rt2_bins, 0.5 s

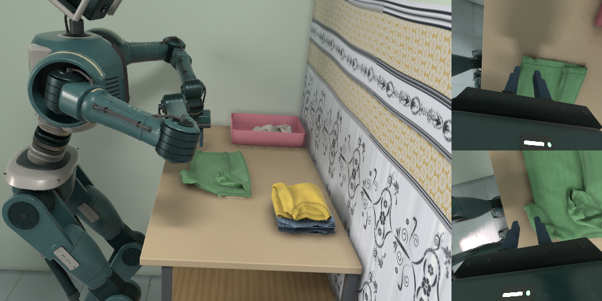R 316 4 76, 8 37 -92, 100 -5 7, 31. L 366 212 51, 9 23 -97, 100 -5 8, 28. Base. Camera 340 -1358 646, 8 93 -37, 100 -6 6

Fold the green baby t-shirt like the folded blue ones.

0 132 138 108 128 128 128 175 126 130 112 128 128 128 191 128 128 128
